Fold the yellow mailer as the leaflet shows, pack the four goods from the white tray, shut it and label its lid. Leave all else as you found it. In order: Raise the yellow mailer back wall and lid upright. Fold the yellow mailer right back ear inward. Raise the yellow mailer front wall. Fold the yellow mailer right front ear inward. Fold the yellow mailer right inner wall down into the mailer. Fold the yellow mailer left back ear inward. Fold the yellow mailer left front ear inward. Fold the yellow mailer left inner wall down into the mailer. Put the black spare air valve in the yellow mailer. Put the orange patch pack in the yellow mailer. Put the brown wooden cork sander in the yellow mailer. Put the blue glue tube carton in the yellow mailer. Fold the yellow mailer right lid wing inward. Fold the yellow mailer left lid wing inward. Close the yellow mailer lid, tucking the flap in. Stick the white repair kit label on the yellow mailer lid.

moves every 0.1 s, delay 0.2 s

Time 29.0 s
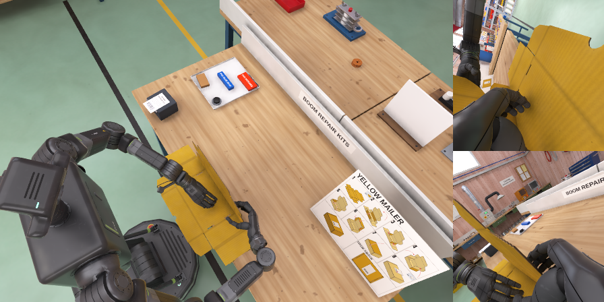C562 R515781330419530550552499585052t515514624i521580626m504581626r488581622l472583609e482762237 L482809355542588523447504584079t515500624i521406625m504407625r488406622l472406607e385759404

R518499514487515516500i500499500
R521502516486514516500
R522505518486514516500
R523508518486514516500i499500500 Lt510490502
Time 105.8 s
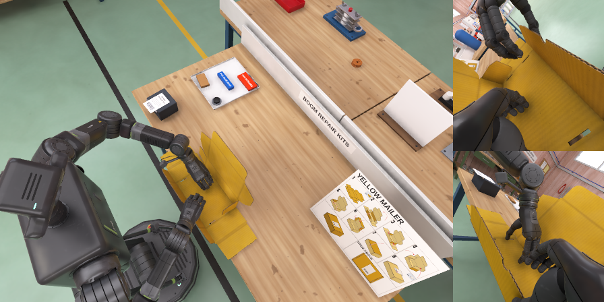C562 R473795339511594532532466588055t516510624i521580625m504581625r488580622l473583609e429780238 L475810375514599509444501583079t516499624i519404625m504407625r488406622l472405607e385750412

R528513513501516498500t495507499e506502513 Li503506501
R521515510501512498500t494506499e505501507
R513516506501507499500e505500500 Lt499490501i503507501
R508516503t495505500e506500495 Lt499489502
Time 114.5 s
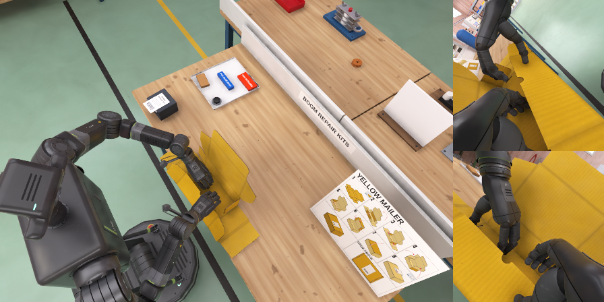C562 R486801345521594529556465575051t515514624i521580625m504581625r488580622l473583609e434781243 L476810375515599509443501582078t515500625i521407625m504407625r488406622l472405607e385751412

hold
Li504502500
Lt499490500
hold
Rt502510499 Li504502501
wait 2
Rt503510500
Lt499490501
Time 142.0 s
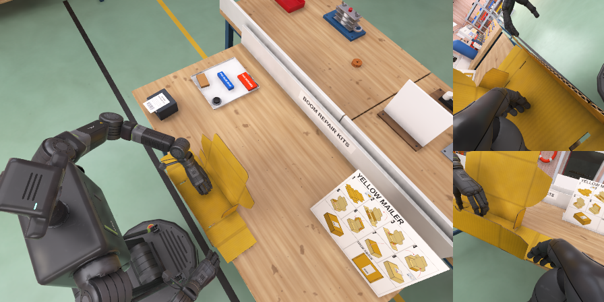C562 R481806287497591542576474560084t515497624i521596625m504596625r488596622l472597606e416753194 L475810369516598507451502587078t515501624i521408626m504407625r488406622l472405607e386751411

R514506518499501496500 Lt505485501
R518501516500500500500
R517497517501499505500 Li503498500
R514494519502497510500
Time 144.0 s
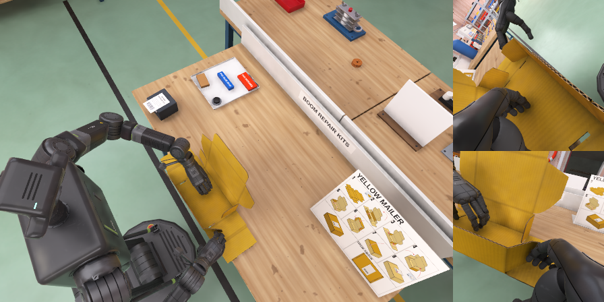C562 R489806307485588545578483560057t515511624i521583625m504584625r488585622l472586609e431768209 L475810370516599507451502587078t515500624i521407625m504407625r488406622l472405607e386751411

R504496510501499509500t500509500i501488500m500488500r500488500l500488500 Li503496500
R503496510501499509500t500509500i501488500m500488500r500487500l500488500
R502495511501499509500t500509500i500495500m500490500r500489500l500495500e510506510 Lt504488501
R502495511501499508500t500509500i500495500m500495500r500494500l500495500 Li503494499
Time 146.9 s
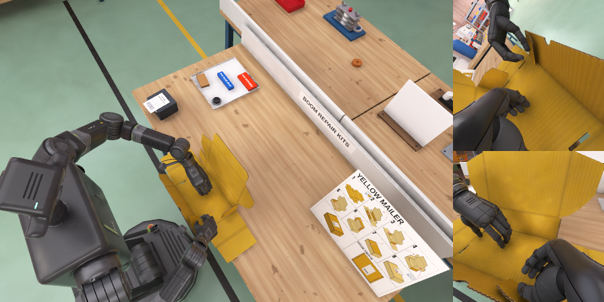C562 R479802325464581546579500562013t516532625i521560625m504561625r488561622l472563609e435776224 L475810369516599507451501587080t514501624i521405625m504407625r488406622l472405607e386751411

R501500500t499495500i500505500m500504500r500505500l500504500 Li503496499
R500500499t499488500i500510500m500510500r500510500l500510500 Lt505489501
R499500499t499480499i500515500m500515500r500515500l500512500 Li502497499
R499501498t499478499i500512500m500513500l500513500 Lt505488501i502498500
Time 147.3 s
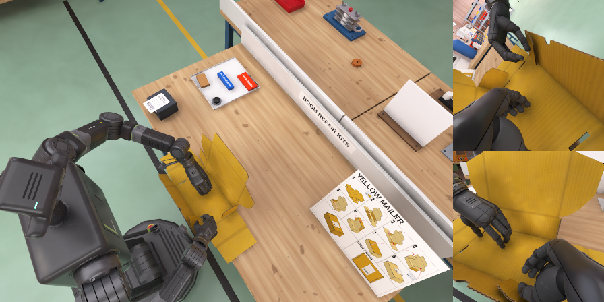C562 R479802325464581547579500562019t515530624i521565625m504565625r488565622l472567609e434776224 L475810369515599507451501587080t514500624i522404625m504407625r488406622l472405607e386751411

R499501497t500480499r500508499l500508500
R502501495t500484499 Li502499500
R505501493t499489500
R508501491t499494500
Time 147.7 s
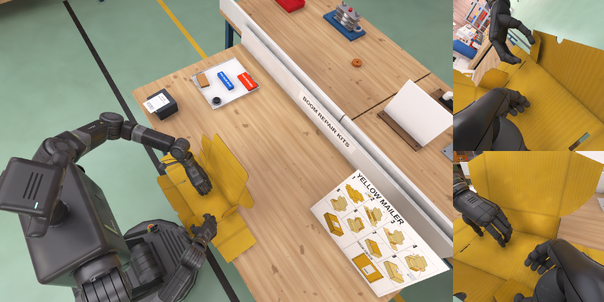C562 R478802324464581546579500562051t516511623i521577625m504578625r488578621l472580609e434775223 L475810369516599507451501587080t514500624i521405625m504407625r488406622l472405607e386751411

R510501490t498498501 Li502500500
R512500489t498501501
R514500487t498504501 Lt506487501
R516500485t499505501 Li501501500
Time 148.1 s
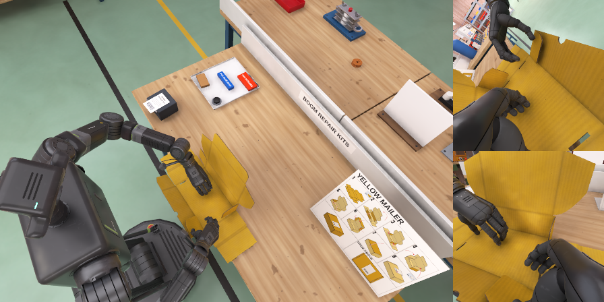C562 R482802320464581546579500562055t515507624i521577625m504578625r488578621l472580609e436774219 L475810369515599507451501587080t514501624i521405625m504407625r488406622l472405607e386751411

R519500483t499505500 Li501501501
R523498479t499505500 Li501502501
R526495476t500504500
R529493473t501503500
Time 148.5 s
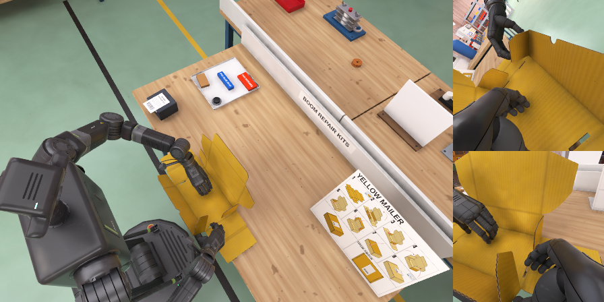C562 R488802313464581546579500562049t514513624i521577625m504578625r488578621l472580609e441770213 L475810369516599507451501587080t514501624i521405625m504407625r488406622l472405607e386752411

R528493474 Lt506486502i501502501
R518496484t501501500e506493491 Lt506485502
Re500498498 Li501503501
hold
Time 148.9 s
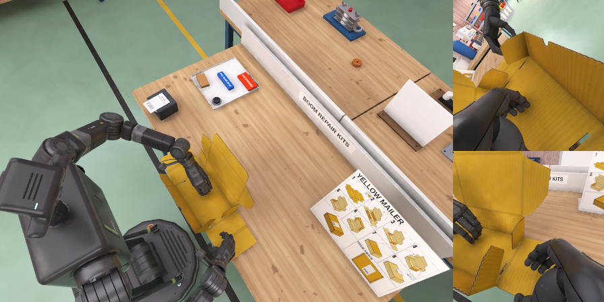C562 R498799303464581546579500562047t515516624i521577625m504578625r488578621l472580609e447765207 L475810369516599507451502587080t514502624i521406626m504407625r488406622l472405607e386752411

hold
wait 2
Lt507484501i502503500
R501501502
hold
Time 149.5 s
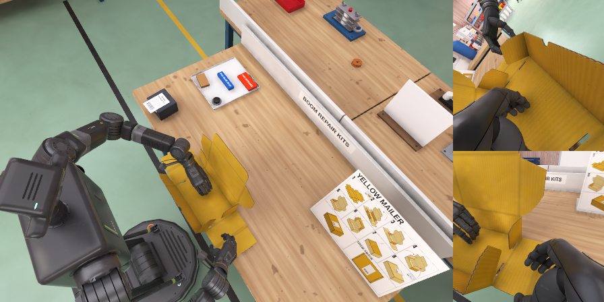C562 R498799303464581547579500562046t515516624i521577625m504578625r488578621l472580609e446765207 L475810369516599507451502587080t514501625i521406625m504407625r488406622l472405607e386751411

hold
Li502504501
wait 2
R515502510505498504500
R535504524511496510500 Lt507483501i501505501
R551504534516495514500
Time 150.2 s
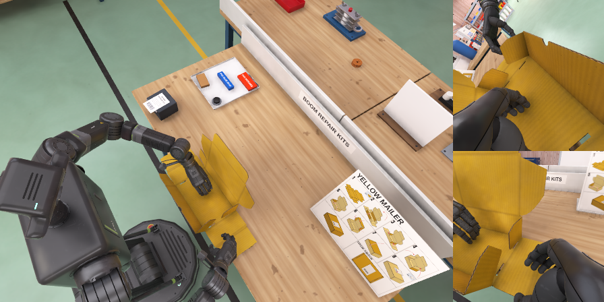C562 R499800304462579548578500562046t515516624i521577625m504578625r488578621l472580609e448765208 L475810369516599507451501587080t514501624i521406625m504407625r488406622l472405607e386751411

R554504538517494514500e546513555
R549504538515493513500
R544504539512491511500 Li501505501
R539504537509491509500 Lt507482501
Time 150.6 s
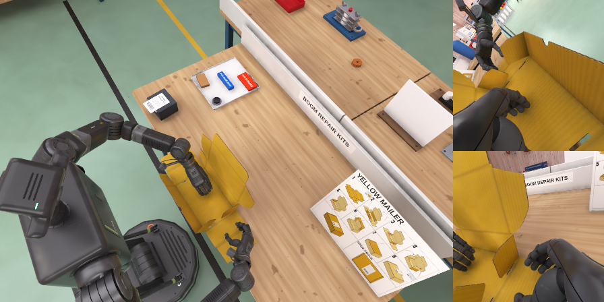C562 R518801319444559558573500569046t515516624i521577625m504578625r488578621l472580609e466770229 L475810369515599507451502587080t514502624i521406625m504407625r488406622l472405607e386751411

R532503533506492507500 L496519499i501506502
R526504530505493506500
R521504528504494505500 L496518499499500501500
R512503532503494504500 L496517499498500501500
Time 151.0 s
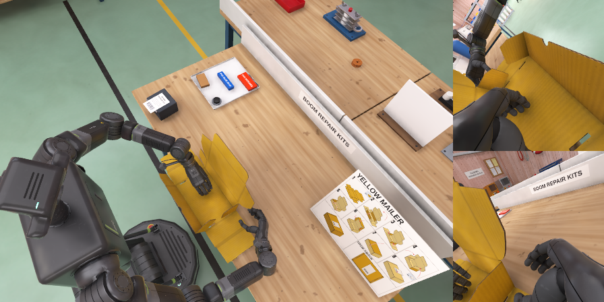C562 R530801332431545557564500577046t515516624i521577625m504578625r488578621l472580609e482764252 L475810369516599507451502587080t514501624i521406626m504407625r488406622l472405607e386751411

R502503534501496502500 L497515500498500500500i501506500
R490503535500498501500 L497513500497500500500t508482501i501506500
R482502531 L497511500497500499500
R480501522 L497510500496501498500
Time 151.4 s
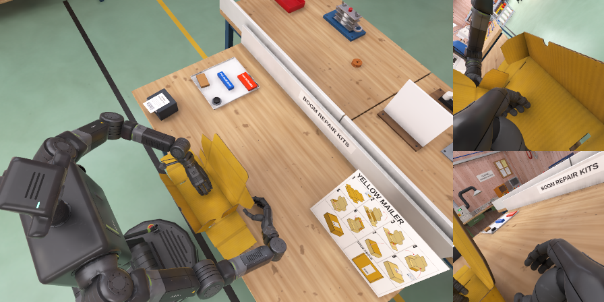C562 R531802345426541554559500581046t515516624i521577625m504578625r488578621l472580609e490756269 L475810369516599506451502587079t515501624i522407626m504407625r488406622l472405607e386751411

R484500512 L497508499495501498500i500504500
R489500502 L497507499i499500499
R491500496 L498506498495500498500i499496499
R493500493500502500500 Lt506485500i499495499
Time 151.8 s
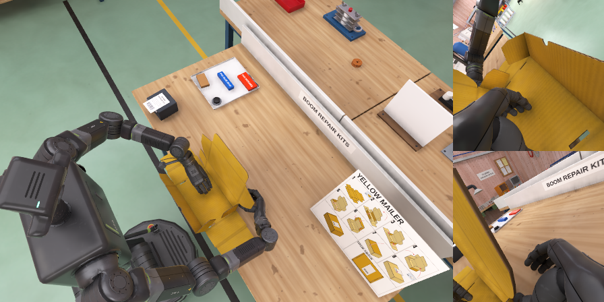C562 R524802351426541553559500581046t515516624i521577625m504578625r488578621l472580609e484762268 L475809370517598505452504588074t516498625i522412626m504407625r488406622l472405607e385751411

R494500492501503500500 L498506496t505486500i500496500
R494500493501503501500
R495500494500503501500 Lt504488500
R497499496500502500500
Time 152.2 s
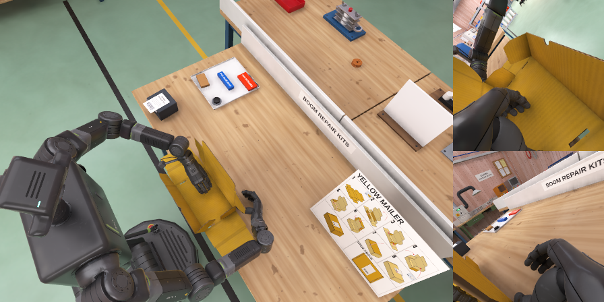C562 R522802349427541555561500580046t515517624i521577625m504578625r488578621l472580609e481765264 L475809370518598504452505587075t516497625i521407625m504407625r488406622l472405607e384751412

R500500498 Lt504490500
R505500501 Lt504491501
R509500503 Lt504492501
R512499502
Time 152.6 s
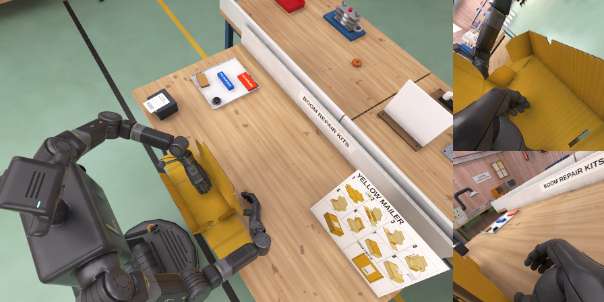C562 R521802348429541557562500578046t515517624i521577625m504578625r488578621l472580609e478767261 L475809370518598504452506587074t516496624i521407625m504407625r488406622l472405607e384751411

R514499496 L499507497t503493501
R519500481 L499510497499500501500
R520500467499501500500 L499514497501499501500t503493500
R513499458498503498500 L499516497502499502500t503494500
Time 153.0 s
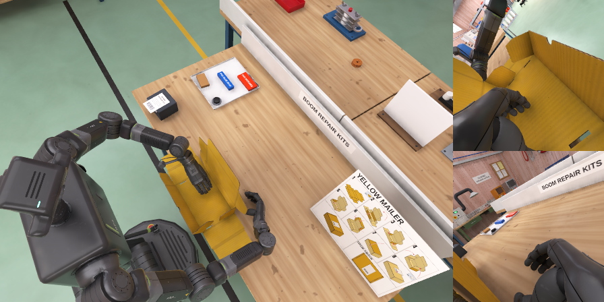C562 R527802346428540557562500578046t515516624i521577625m504578625r488578621l472580609e483763264 L475809370518598504451505587075t516497625i521407625m504407625r488406622l472405607e384751411

R499499456496505497500 L498518498501500502500
R484499459494507495500e469520442 L498518499t503493501
R473498464493508494500 L497519500500500501500
R464497466493509493500 L497519500t502492501
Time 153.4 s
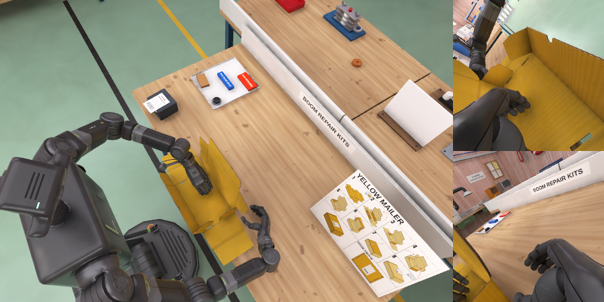C562 R529802329434547559567501574046t515516624i521577625m504578625r488578621l472580609e478767247 L475810369516598507451501587078t516500624i521407625m504407625r488406622l472405607e386752411

R458496464492510490500
R452497462491510488500
R445498463491509485500
R442500466491507483500
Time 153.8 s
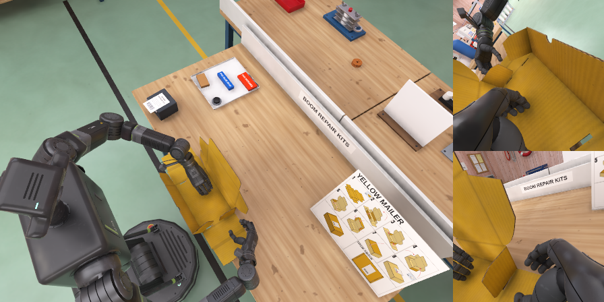C562 R513801314450562561577499564046t515516624i521577625m504578625r488578621l472580609e459770221 L475810369516598508450501587078t515500624i520407625m504407625r488406622l472405607e386752411

R439501469491505480500e428482457
R439502471490504479500e420480469 Lt503492502i501498501
R437503472490504479500e412476479
R441505476490505479500e409473492
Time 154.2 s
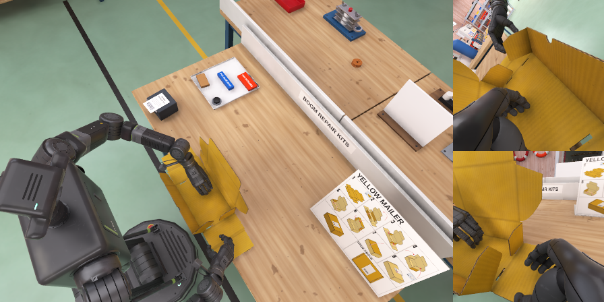C562 R490802300474579556580485558046t515516624i521577625m504578625r488578621l472580609e431763203 L475810369516598508450502587078t515500624i520408625m504407625r488406622l472405607e386752411

R450509490490506478500
R461513507490506480500 L498520501
R471513523492505484500 Li502496499
R477511533494504489500 Lt503492500
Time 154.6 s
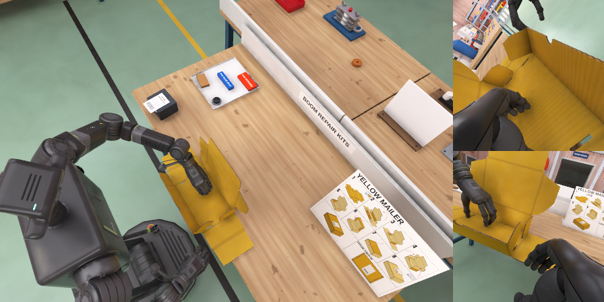C562 R470805294504589546577468555046t515516624i521577625m504578625r488578621l472580609e396756206 L475810369516598508450502587077t515500625i520408626m504407625r488406622l472405607e386752411

R481506538497502494500
R483502535 Lt503492500
R490499522499500500500 Li502496500
Lt503493501
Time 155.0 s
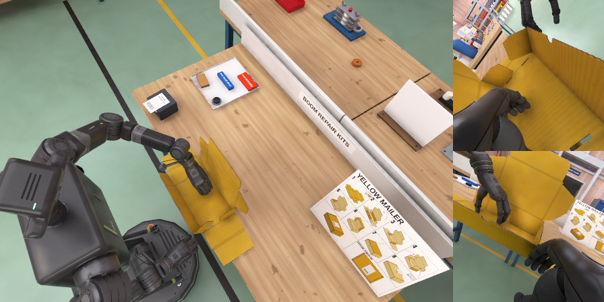C562 R462808305516590541575462554046t515516624i521577625m504578625r488578621l472580609e382756221 L475810369516598508450501587077t515499624i521407625m504407625r488406622l472405607e386752411

hold
hold
hold
hold
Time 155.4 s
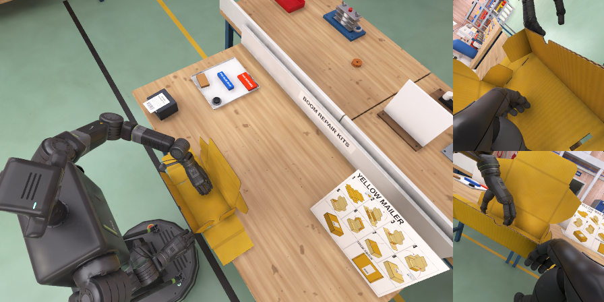C562 R460808309516590540575462554046t515516624i521577625m504578625r488578621l472580609e378756228 L475810369516598508450501587077t515499624i521407625m504407625r488406622l472405607e386752411

R502500499
Lt502493501
hold
hold
R509495503e506504496 Lt502494501
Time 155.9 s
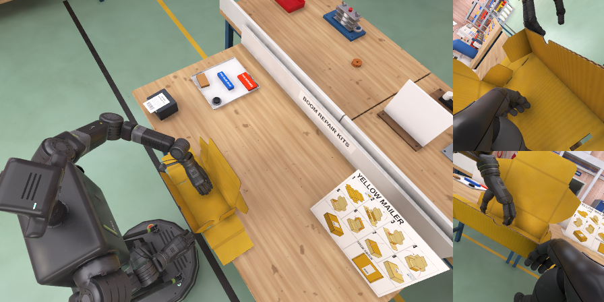C562 R460808308516590541576463554046t515516624i521577625m504578625r488578621l472580609e379756227 L475810369516598508450501587077t515499624i521407625m504407625r488406622l472405607e386752411

R515490506e511509497
R518488508e514511498
R517489508e513511499
R515491507e512510499
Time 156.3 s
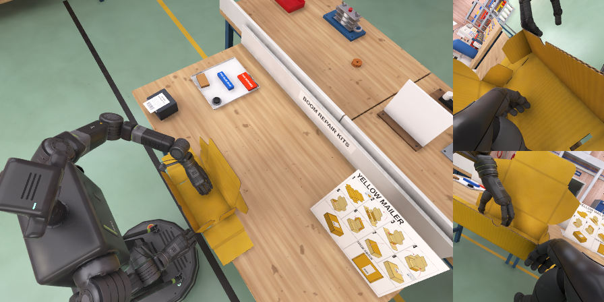C562 R463805310516590541576463554046t515516624i521577625m504578625r488578621l472580609e382759227 L475810369516598508450501587077t515499624i521407626m504407625r488406622l472405607e386752411

R514493506e511509500
R512495506e510508501 Li502495499
R512496507e510507501
R510497505e509505499
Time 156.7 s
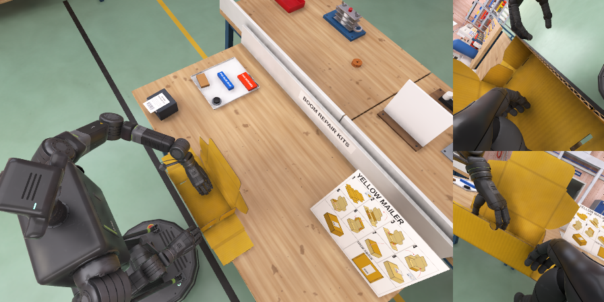C562 R468802312516590541576463554045t515516624i521577625m504577625r488578621l472580609e388763228 L475810369516598508450501587077t515499624i521407626m504407625r488406622l472405607e386752411

R508498505e508504497
R503500502m500506501e504501494 Lt501494501
R499501500m500508501e501497491
R494502498m500508501e498493488
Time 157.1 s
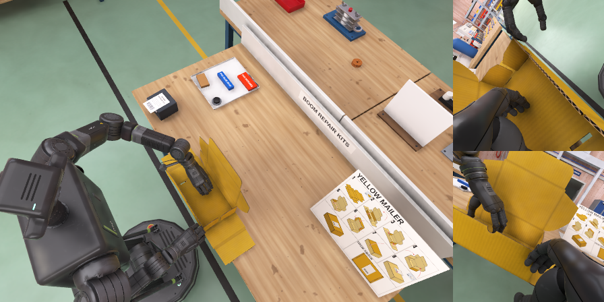C562 R471801314516590540576463554043t515516624i521577625m504572624r488578621l472580609e391765227 L476810369516598509450501586077t516499624i520407625m504407625r488406622l472405607e387752411

R492502496m500507501e496491487
R494502496 Li503496500
Li504496500
Rm501500500
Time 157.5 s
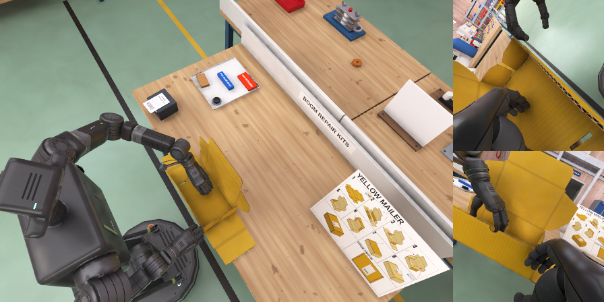C562 R468802312516590541576462554047t515516624i521577625m504581626r488578621l472580609e390763223 L476810369516598509449501586077t516499625i520407625m504407625r488406622l472405607e387752411

Rm501499500
Rm501498500
R509499491500497504500m500498500e514502485 Li504496501
R521497474499491510500m500498499e542504462
R532495460499486515500e569499442
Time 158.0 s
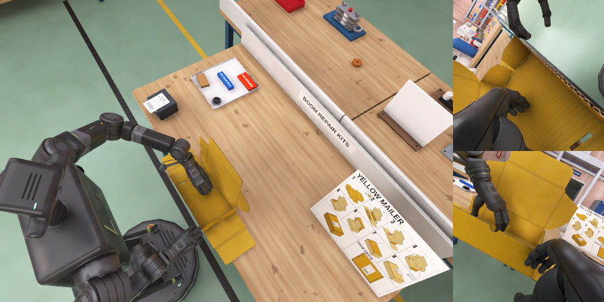C562 R468802312515590541576463554047t515516624i521577625m505580626r488578621l472580609e392763221 L476810369516598509449501586077t516499625i520407625m504407625r488406622l472405607e387752411

R538492456498482516500m499499500e583488437 Lt500496500
R538492460498480514500e590474440 Li504497499
R537491471498478509500e589466451
R536491481498477503500e582464467
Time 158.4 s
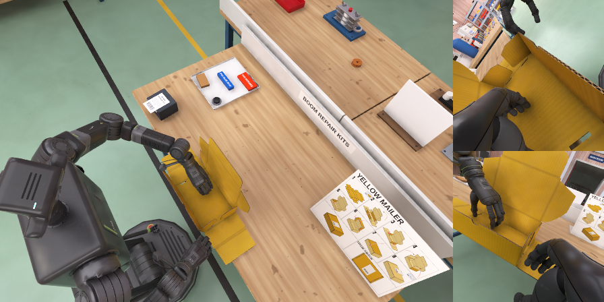C562 R479800297491592539569478569046t515516624i521577625m504578625r488578621l472580609e423760199 L476810369516598508450502586078t515499624i521406626m504407625r488406622l472405607e386752411

R536490491498475498500e569472485 Lt501494501i503499499
R534492497499474494500 Li502500500
R532494499501475492500 Lt501493501
R527497498503478492500 Li501501500
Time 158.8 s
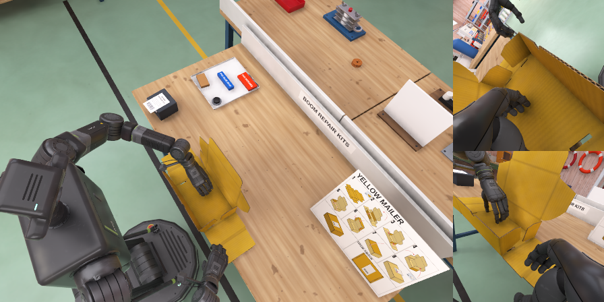C562 R493796289477593530543482588046t515516624i521577625m504578626r488578621l472580609e453749192 L476810369516598508450501586080t515501624i522404625m504407625r488406622l472405607e386752410

R523501495506481492500 Lt502492501i501501500
R518505492508485491500 Lt502491502i501502501
R513511489512489491500
R508516486515493491500 Li501503501
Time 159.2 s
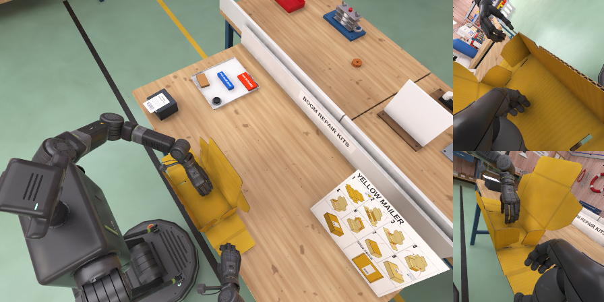C562 R504796287479593529513473595046t515516624i521577625m504578626r488578621l472580609e460750196 L476810369516598508450501587080t515501624i522404624m504407625r488406622l472405607e386752411

R503523482519498492500 Li501503501
R498527479522501492500 Lt502490501i500504501
R494531477524504493500
R493533477525505493500
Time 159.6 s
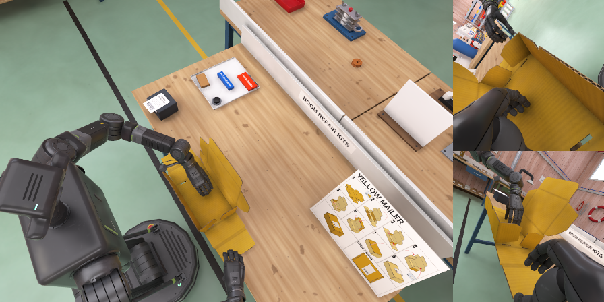C562 R506802281487586549502451587046t515516624i521577625m504578626r488578621l472580609e450759201 L476810369516598508450501587080t515501625i522405625m504407625r488406622l472405607e386752411

R492535478525506493500 Li501505501
R494537482522505494500
R496545493516504496500 Lt503490500i501506501
R499548504508502497500
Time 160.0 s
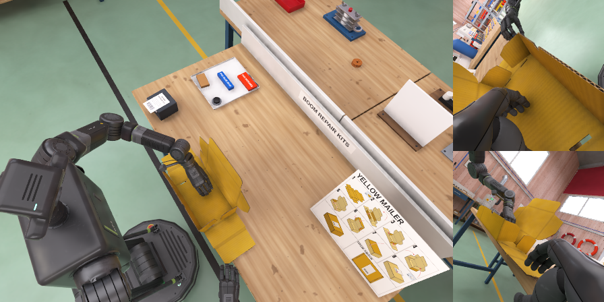C562 R504814272498565576502424565046t515516624i521577625m504578626r488578621l472580609e442769212 L475810368516598508450501587080t514501625i521405625m504407625r488406622l472405607e386752410

R500533509502500499500 Lt504490501
R501514505 Li501507501
Li500507501
Lt504489501
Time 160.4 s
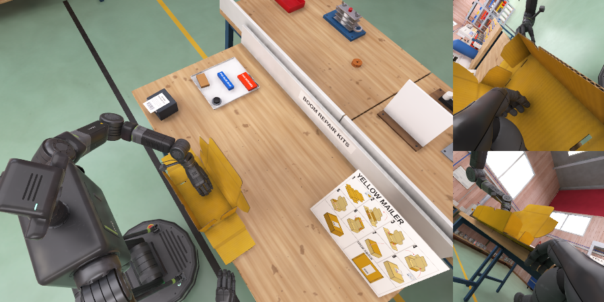C562 R503829273503555583502416555046t515516624i521577625m504578626r488578621l472580609e449773223 L476810369516598507450502587080t515501624i522405625m504407625r488406622l472405607e386752411

Li500508501
Lt504488501
hold
R501500502 Li500509501
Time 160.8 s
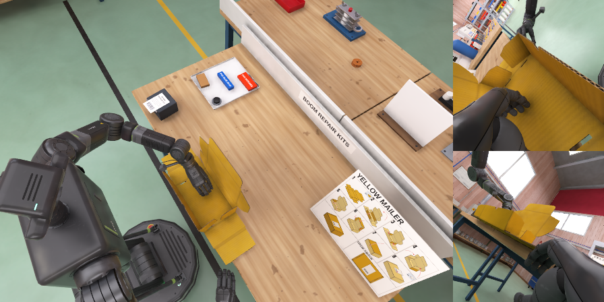C562 R503829272502556583502417556046t515516624i521577625m504578626r488578621l472580609e449773223 L476810368516598508450502587080t514501624i521405625m504407625r488406622l472405607e386752410

hold
Lt504487501
Li500510501
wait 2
R483492503499502500500 Lt505486502i500511501
R465484504498505500500e440497477
R454476512498507500500e424493476 Lt505485502
R459471527498508500500e430491488
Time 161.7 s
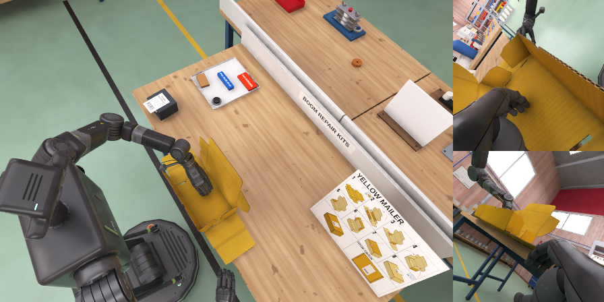C562 R499828273503557582502418557046t515516624i521577625m504578626r488578621l472580609e438773218 L476810368516598507451502587081t515502624i521406625m504407625r488406622l472405607e386752410

R462469542498508501500e434491500 Lt505484501
R465469549499508501500e441490507 Li501511501
R468473550499508500500e452489506
R471480548499507500500e467487499 Li501512501
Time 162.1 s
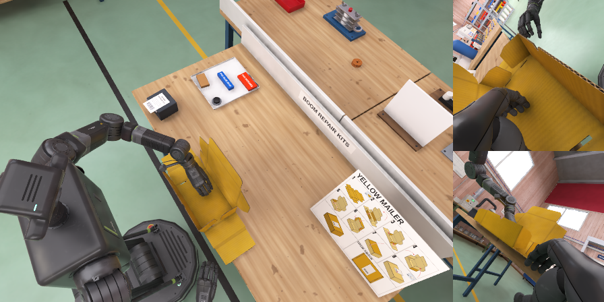C562 R482817284512560579509420559046t515516624i521577625m504578626r488578621l472580609e412769216 L476810368516598508451501587080t514502624i521406625m504407625r488406622l472405607e387752410

R472487547499506500500e478489497
R474493546500505500500e487493498 Li500513501
R478497544500504500500e494497500
R484499538499503500500e497501503 Lt505484501i500514501
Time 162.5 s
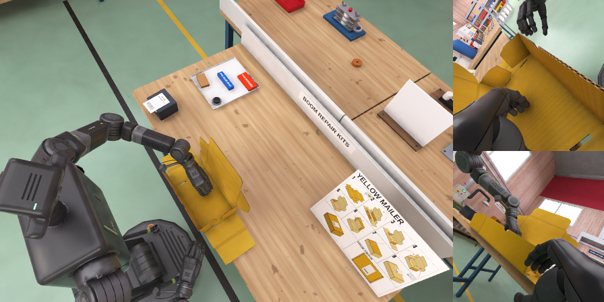C562 R470810302519561577515421559046t515516624i521577625m504578626r488578621l472580609e403765215 L476810368516598508450501587080t515501624i521405625m504407625r488406622l472405607e387752410

R493498529499502500500e498503507
R502498518e501505506
R508497510e506504503 Li500515501
R510498506e507503500
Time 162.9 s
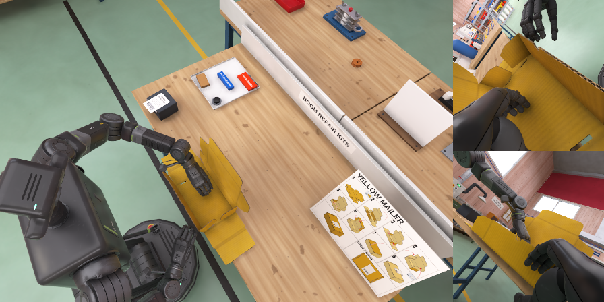C562 R464809316522562576517421559046t515516624i521577625m504578626r488578621l472580609e403767217 L476810368516598508450501587080t514501624i521405625m504407625r488406622l472405607e387752410

R510497505 Lt505483501
R508498505
R506498504 Li500516501
R504499503 Li500516502
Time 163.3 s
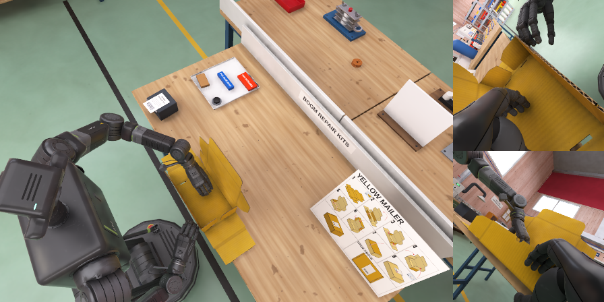C562 R467808318522561576517421559046t515516624i521577625m504578626r488578621l473579609e406768218 L476810368516598508450501587080t514501624i521405625m504407625r488406622l472405607e387752410

R502500501l499502500
R500501500
R498501499l498502500 Lt505482501i500517501
R497501499
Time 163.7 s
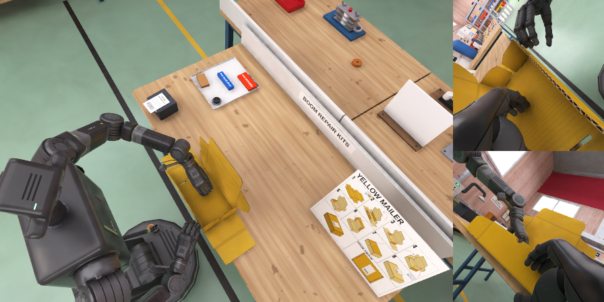C562 R467808318522561576517421559046t515516624i521577625m504578626r488578621l473579609e406768218 L476810368516598507451502587080t514501624i521406626m504407625r488406622l472405607e386752410

R497501498
R495502497
R493503496
R490503494l501500500 Li500518500
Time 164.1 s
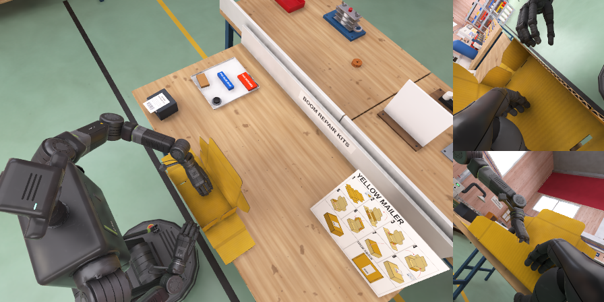C562 R466808317522561576517421559046t515516624i521577625m504578626r488578621l472581609e404767218 L476810368516598507451502587080t514501624i521406626m504407625r488406622l472405607e386752410

R492503495l501499500
Lt506481501
R500500500
R501500501
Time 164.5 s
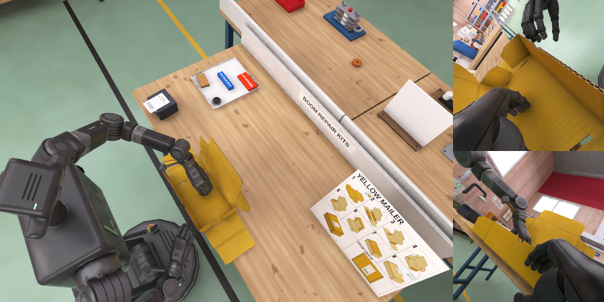C562 R462809315522561576517421559046t515516624i521577625m504578626r488578621l472580609e400766217 L476810368516598507451502587080t514501624i521407625m504407625r488406622l472405607e387752410

hold
R502500502
R506499504 Lt505481501
R511498507 Li501514501
R513497508 Li501513501
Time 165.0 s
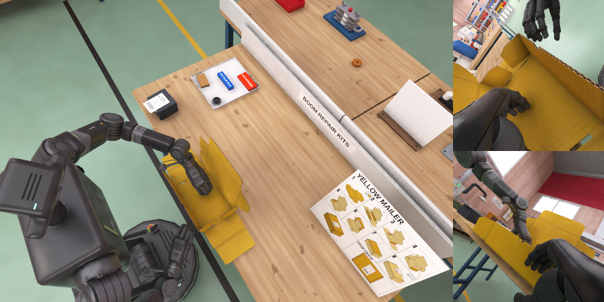C562 R462809315522561576517421559046t515516624i521577625m504578626r488578621l473580609e401766217 L476810368516598507451502587078t515501624i521409625m504407625r488406622l472405607e386752410

R511497508e510504499
R510498507e509503499 Lt505480501
R510498506e507503500 Li500512501
R508498505e505502500
